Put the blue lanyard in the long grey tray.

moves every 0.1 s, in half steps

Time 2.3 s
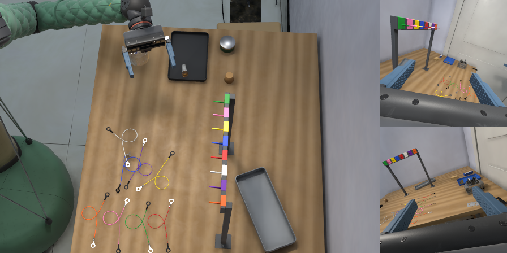C565 R367892323600507495494511401110e261960416 L470869461526507404404497474110e356932551

R498498500 L496496500
R498494500 L496492500
R496484500e502486500 L498484500e502486500
R496470500e500470502 L498470502e500472498
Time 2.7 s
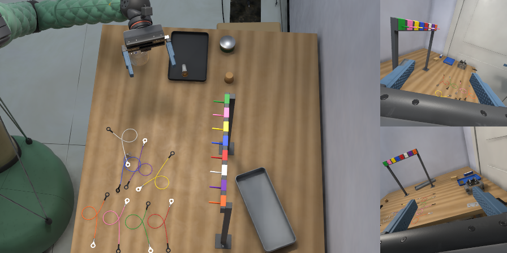C565 R367890323600507495494511401110e261959415 L470867461526507404404497474110e357931551

R496456502e500458502 L496456502e500458498
R496448502e504458496 L496446500e504456502
R498444500e508458494 L496442500e508454504
R498450500e506458496 L498450500e506456502
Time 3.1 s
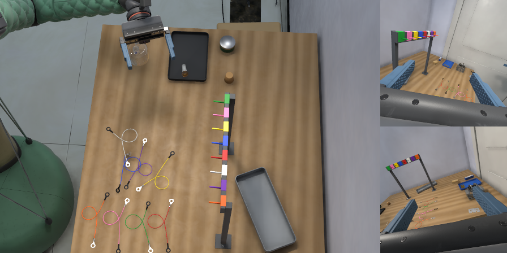C565 R367880323600507495494511401110e262950415 L470856461526507404404497474110e357922552

R498456500e502458500 L498456500e502458500
R496456500e500456502 L496456500e500458500
R496456500e500456502 L496454500e500458498
R496454502e502458500 L496454500e502458500
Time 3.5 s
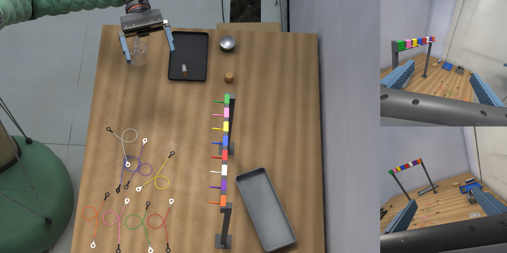C565 R367871323600507495494511401110e262941415 L470847461526507404404497474110e357913552

R498454502e502458500 L496454502e502458500
R498456500e502458502 L496456502e500460500
R496456500e502456502 L498456500e502458498
R496454500e502456502 L498454500e502456500
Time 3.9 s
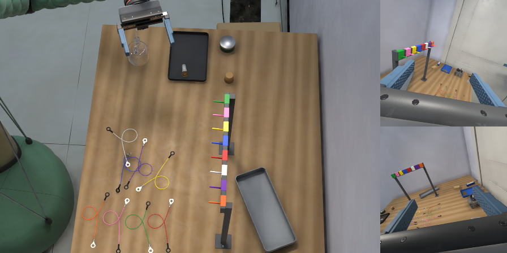C565 R367862323600507495494511401110e262932415 L470838461526507404404497474110e357904552

R496462500e500458504 L496460500e498460498
R498472500e496460508 L496470500e494464494
R498486500 L496484500
hold
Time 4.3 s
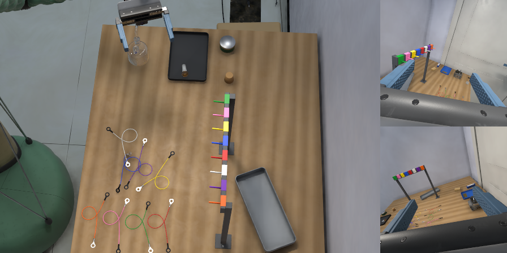C565 R367858323600507495494511401110e261924416 L470834461526507404404497474110e356897551

hold
hold
R496496502
L496498500500500500460
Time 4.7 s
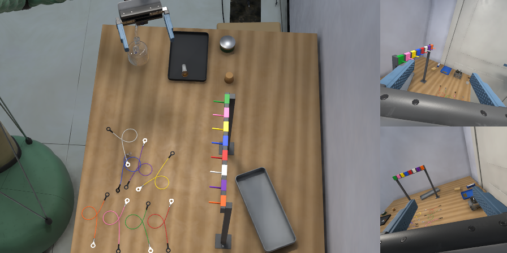C565 R367857323600507495494511401110e261925416 L470834461526507404404497474110e356897551

L490514499504500500460
L486532493508500502460
L479552487510500501460
L475566483514500503460
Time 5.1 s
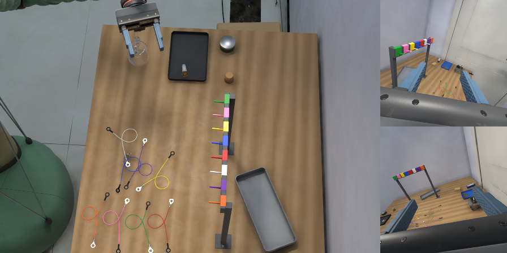C565 R367857324600507495494511401110e261925416 L467843459526513404404498474057e352897551

L471580481516500503460
L469588478518500505467
L467596476520500505500
L467598476522500505500
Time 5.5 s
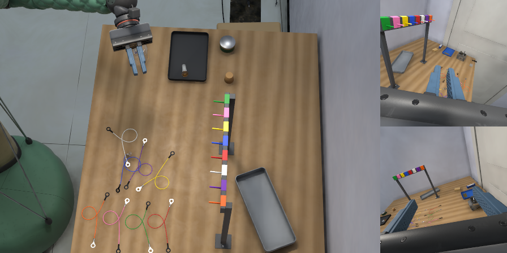C565 R367857323600507495494511401110e261925416 L461862453525526407404498473014e342895552

L467598478522500505500
L467600478522502505500
L467600478522502505500
L467598478522500505500
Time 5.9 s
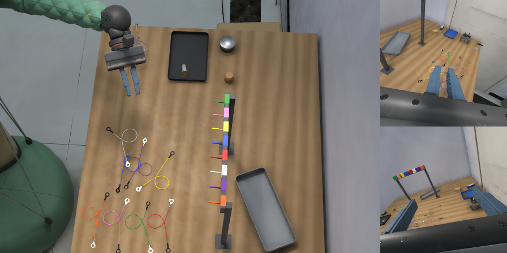C565 R367857323600507495494511401110e261925416 L455884448524541412404499474014e334894552

L465598476522500505500
L465598476522500505500
L467598478520500505500e477508481
L467598478520500505500e479510477
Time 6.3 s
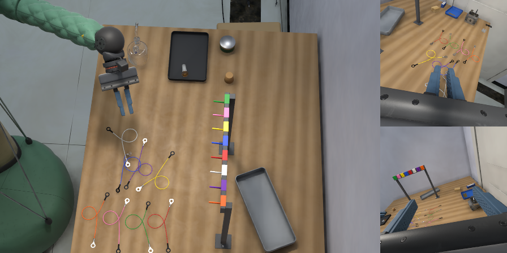C565 R367857323600507495494511401110e261925416 L448905443522555419404499473014e329894550

L469594478520500505500e483510479
L471586477520500505500e487510481
L473576481516500503500e489512481
L477564485514500503500e491510482
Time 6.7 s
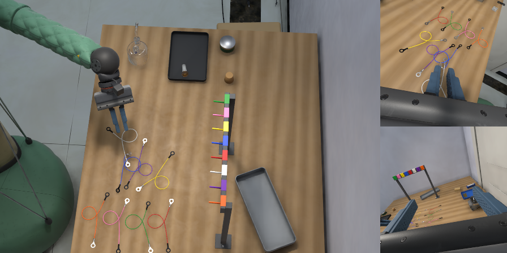C565 R367857323600507495494511401110e261925416 L443923439520565427404500473014e325896545

L481548489512500503500e495508486
L486536493510500501500e497506488
L490520497e498506492
Le500504496
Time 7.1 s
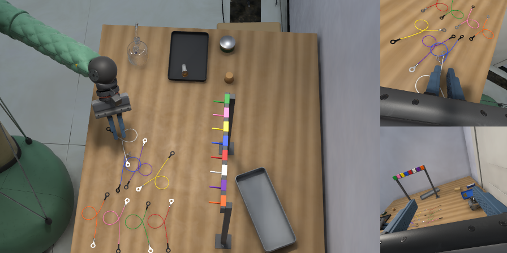C565 R367857323600507495494511401110e261925416 L440930437520569431404500473014e324898542

hold
L498496500
hold
hold
L496496500
L496494500
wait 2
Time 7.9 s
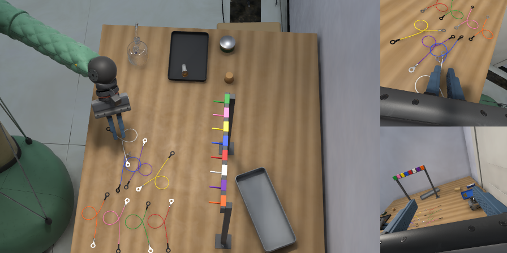C565 R367857323600507495494511401110e261925416 L440930437520569431404500473014e324898542

hold
L501510490
L505524478
L507532472500502500500
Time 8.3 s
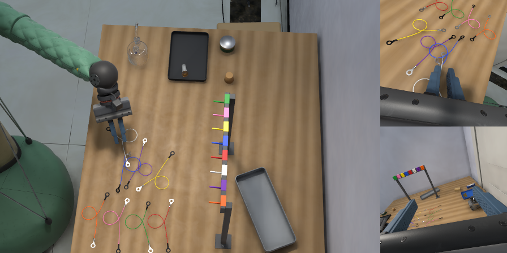C565 R367857324600507495494511401110e261925416 L441934434519569430404500473014e325899541

L507534474
L505532480
L501530486
L500524494
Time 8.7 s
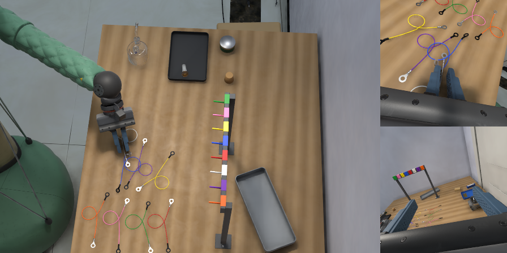C565 R367857323600507495494511401110e261925416 L443941430519569430403500474014e327902537

L498516500
L498506500
hold
hold
L498498500500500500486
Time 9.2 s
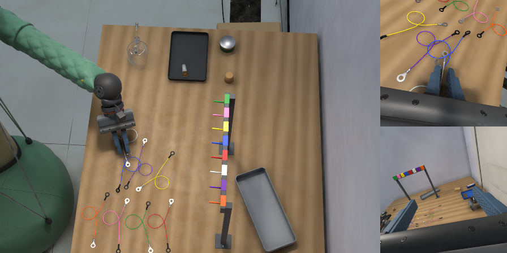C565 R367857324600507495494511401110e261925416 L443942430519569431403500474014e327902537

hold
hold
hold
L498496502500498500500
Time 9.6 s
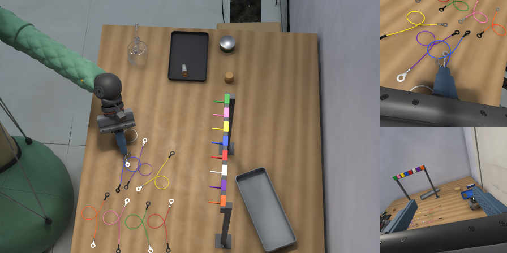C565 R367857323600507495494511401110e261925416 L443942430519569431403500474000e327902537

L496492504500494500500e481502485
L494490508500490500500
L495490514500490500500
R496498500 L493492522500496500500
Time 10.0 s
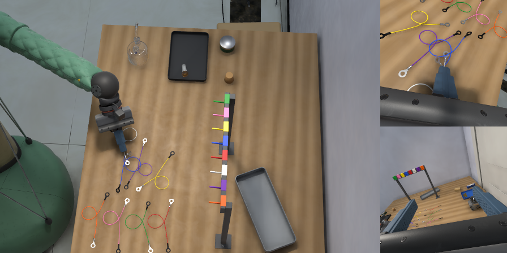C565 R367857323600507495494511401110e261925416 L442942431522570432405500469000e322902534

L491494526500504500500
L491492524500508500500
L491484520500508500500
L487480515500506500500
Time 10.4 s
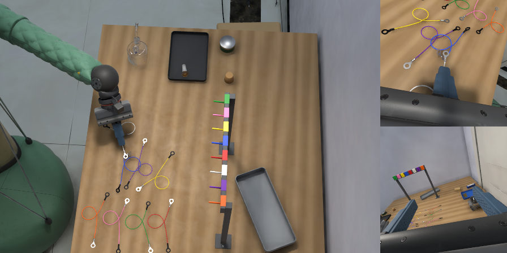C565 R367857324600507495494511401110e261925416 L441940437520570431404500472000e323899540

L484480509500506500500
L480482501500506498500
L476490493500508498500
L477502489500508500500
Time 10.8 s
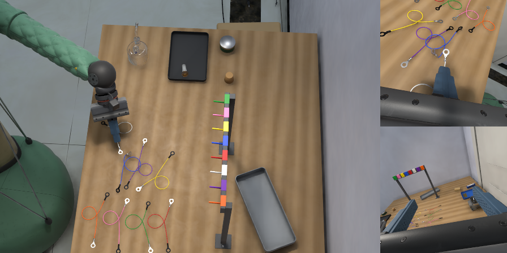C565 R367857323600507495494511401110e261925416 L437937437517570430403500477000e322896543

L486514491500506500500
L494520492500504500500
L498520492
L498512494500502500500
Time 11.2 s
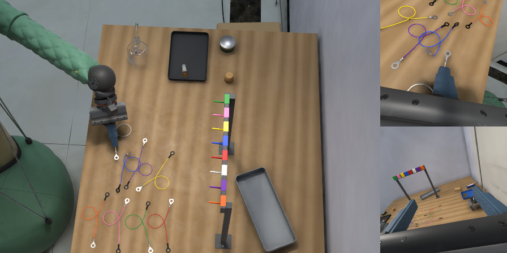C565 R367857323600507495494511401110e261925416 L436941435514570430402500480000e323897543

hold
hold
hold
L498498500500500500514
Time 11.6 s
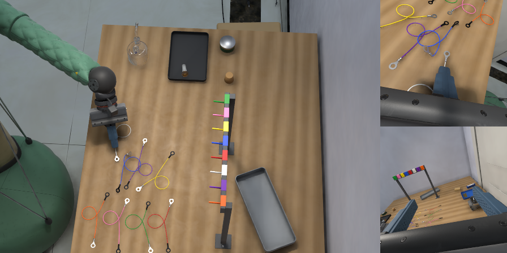C565 R367857323600507495494511401110e261925416 L435942435514570430402500480000e324897543

hold
hold
hold
L498486502
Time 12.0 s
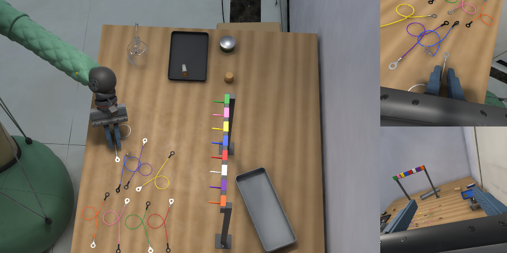C565 R367857323600507495494511401110e261925416 L435942435514570430402500481014e324897543

L498468502
L500458496500502500500e508500504
L503456488500508500500e524506505
L507468480500514500500e551508511
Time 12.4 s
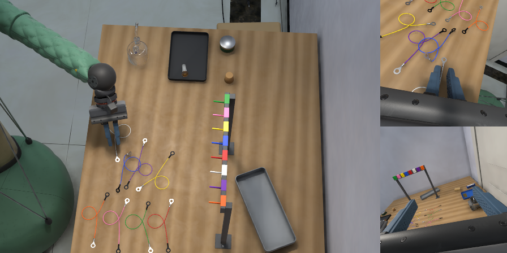C565 R367857323600507495494511401110e261925416 L436935434512570430402500483014e326897544

L513480471500524500500e577508518
L516492465500530500500e597510515
L518496459498534500500
L516498461498534500500
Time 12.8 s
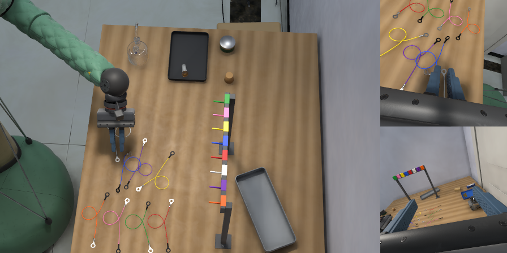C565 R367857323600507495494511401110e261925416 L439933426498570428400500502014e345899547

L514496463500532500500
L510500467500526500500
L509510476500518500500
L503520484500514500500
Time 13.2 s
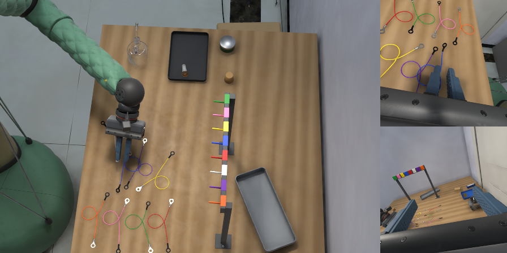C565 R367857323600507495494511401110e261925416 L442934420485570430402500520014e362900547

L500528492
L498530496e495510488
L498526500
L498514500
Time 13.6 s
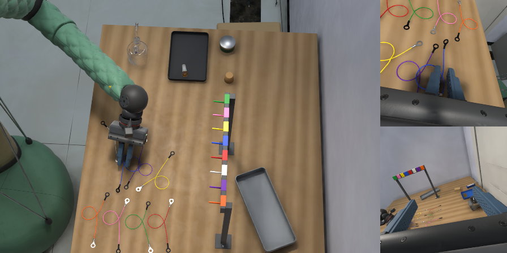C565 R367857323600507495494511401110e261925416 L443941418482569430403499524014e363902545

hold
hold
hold
L498496500500500498486
hold
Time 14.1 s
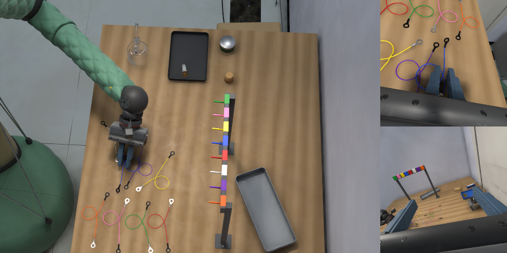C565 R367857323600507495494511401110e261925416 L443942418482570430403500524014e363902545

hold
hold
hold
hold
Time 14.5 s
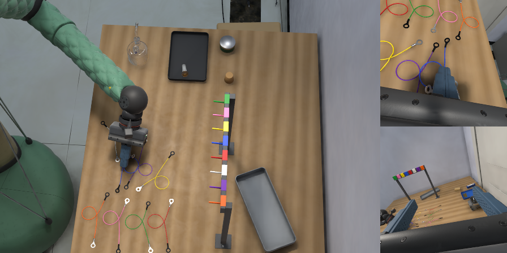C565 R367857323600507495494511401110e261925416 L443942418483570430403500524000e363902545

L500492500
L502482498
L506470494
L510460492
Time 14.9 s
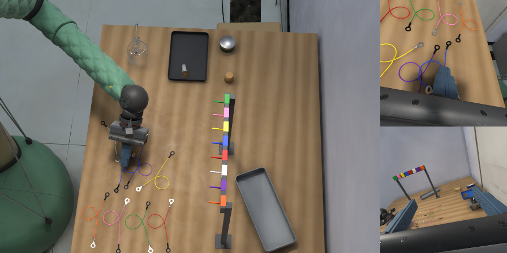C565 R367857323600507495494511401110e261925416 L444939418483570430403500524000e365901545

L512452491
L512444491e526502495
L512444491
L508448492
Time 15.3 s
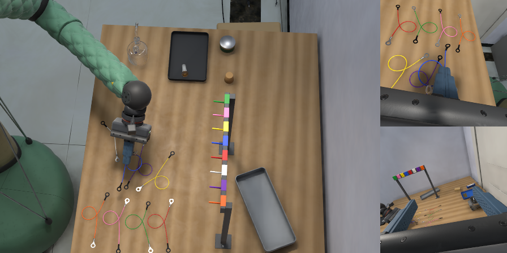C565 R367857323600507495494511401110e261925416 L447928416483570430403500524000e370902544

L506462496
L500480498
hold
hold
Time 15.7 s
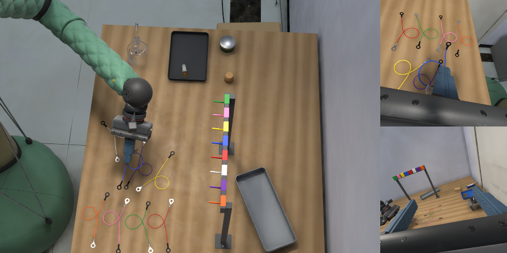C565 R367857323600507495494511401110e261925416 L448924415483570431403500524000e372901545

hold
hold
L516498493500492500500
L535498484498486500500
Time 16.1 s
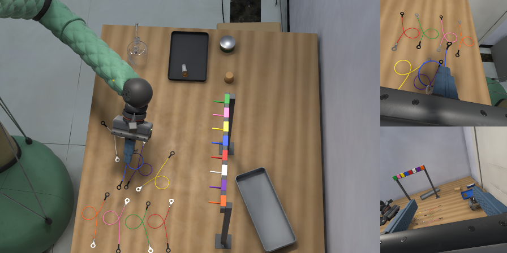C565 R367857323600507495494511401110e261925416 L449924414484570430403500522000e372902544

L551496477498480500500e508524460
L561496475498474500500e508528452
L572496468498470498500e511532443
L582496466498466498500e517534435
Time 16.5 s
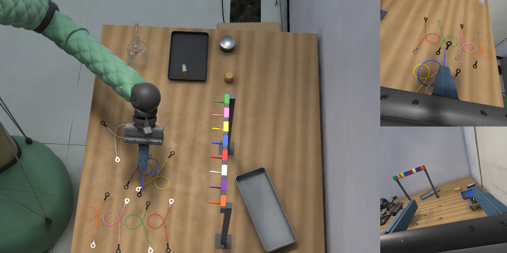C565 R367857323600507495494511401110e261925416 L462924409496569427400500505000e374907534

L588496465500464498500e518534427
L592496463500462498500e520534421
L592498461498462498500e520534415
L590496461498462498500e520532413
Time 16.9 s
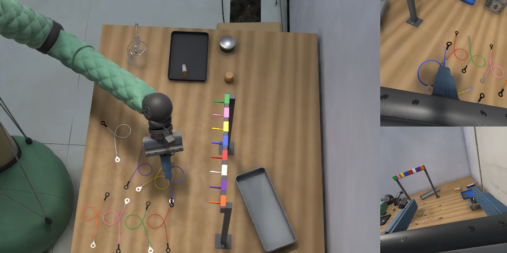C565 R367857323600507495494511401110e261925416 L481924401515568428402500479000e378914519

L590496463498460498500e519530405
L588496465498462498500e517526403
L586496466498462498500
L581496470498462498500
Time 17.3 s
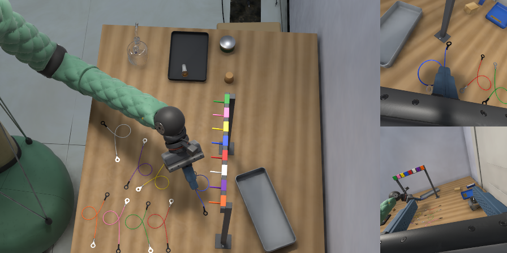C565 R367857323600507495494511401110e261925416 L501924393534567434411500454000e382920499

L581496470498464498500
L581498470500468498500
L589498469500478498500e548502415
L596498467500486498500
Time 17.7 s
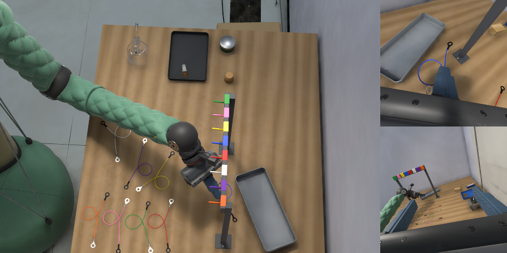C565 R367857323600507495494511401110e261925416 L519924386548566442423500436000e388921481

L601500469500490500500
L603500471500490500500
L601506471500490498500e575476438
L587514476500490498500e563478441
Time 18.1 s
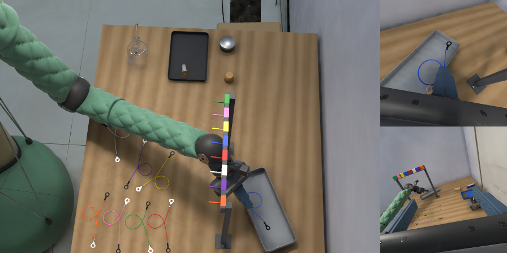C565 R367857323600507495494511401110e261925416 L541926380552566445428499430000e404918469

L563530481e546482456
L541544488
L522548495
L508542500
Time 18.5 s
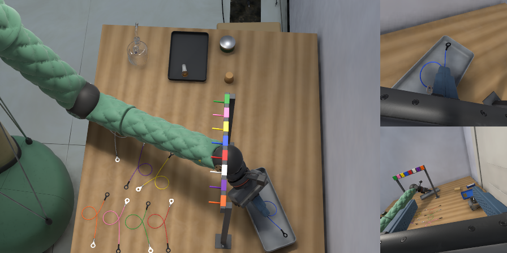C565 R367857323600507495494511401110e260925417 L551933377554565447430499429000e411915464

L498532502
L496520500
L496508500
L498500500
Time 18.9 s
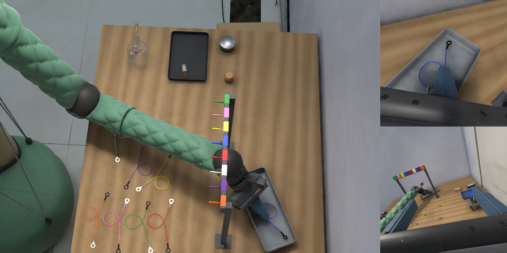C565 R367857323600507495494511401110e260925416 L552940376554565447430499429000e410915464

hold
hold
hold
hold
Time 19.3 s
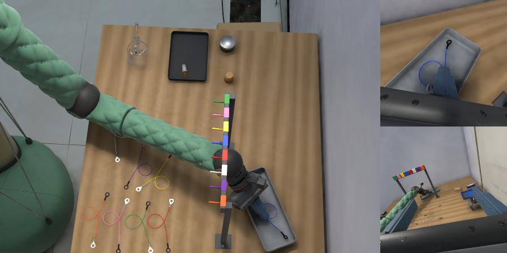C565 R367857323600507495494511401110e261925416 L552940376554565447430500429000e410915464

hold
L498494500
hold
hold
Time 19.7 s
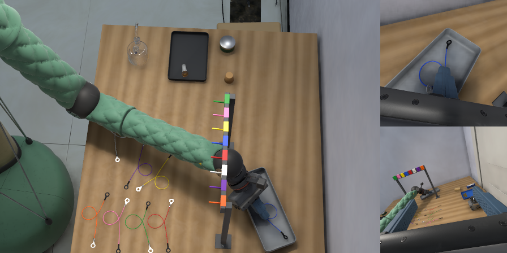C565 R367857323600507495494511401110e261925416 L552940376554565447430500429000e410915464

hold
hold
hold
hold
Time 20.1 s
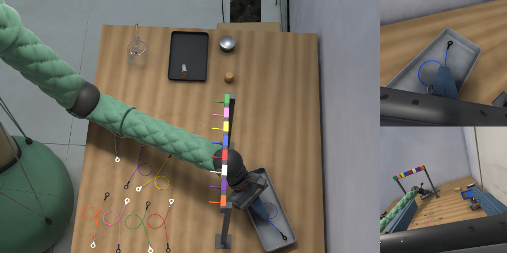C565 R367857323600507495494511401110e260925416 L552940376554565447430500429000e410915464

hold
L496494500500500500516
hold
hold
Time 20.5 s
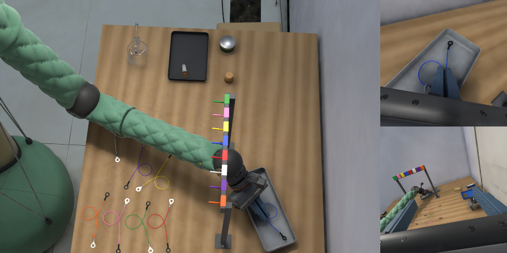C565 R367857323600507495494511401110e260925416 L552940376554565447430499429014e410915464

L498496502
hold
hold
L498488500
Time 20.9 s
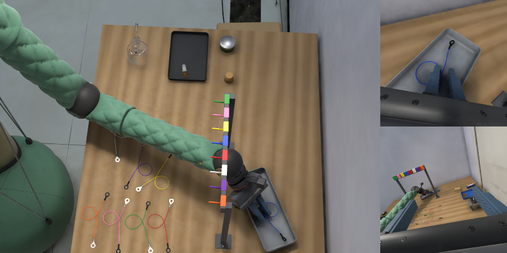C565 R367857323600507495494511401110e260925416 L552940377554565447430499429016e410915464

L498472500
L496454500e505498488
L490440503
L470436504
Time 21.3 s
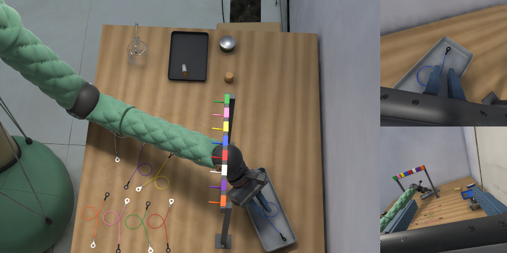C565 R367857323600507495494511401110e261925416 L550931377554565447430500429016e410915463

L444442511
L427452514
L425464514
L434472509e456514506
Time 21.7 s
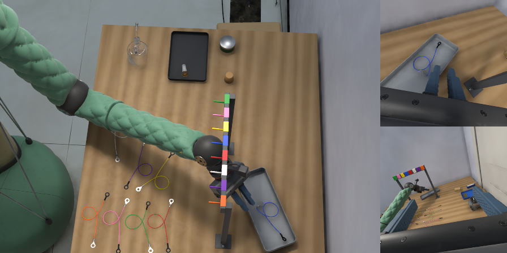C565 R367857324600507495494511401110e260925416 L536922379554565447430500429016e402919468

L448480509
L466488506
L484494503
L496494500
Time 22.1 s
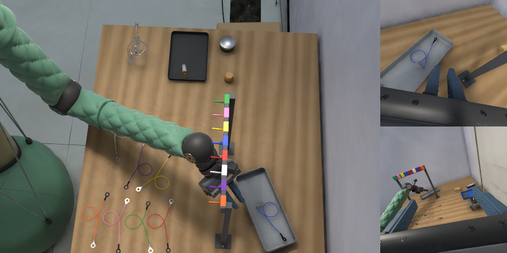C565 R367857323600507495494511401110e261925416 L531920380554565447430500429016e396920469

hold
hold
hold
hold
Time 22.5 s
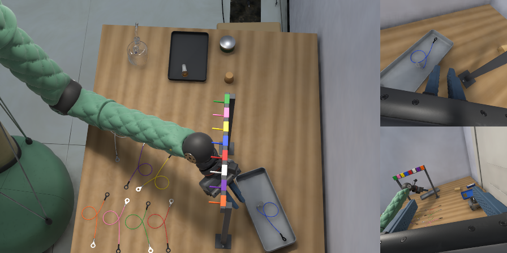C565 R367857323600507495494511401110e261925416 L531920380554565447430499429016e396920469

hold
hold
hold
hold
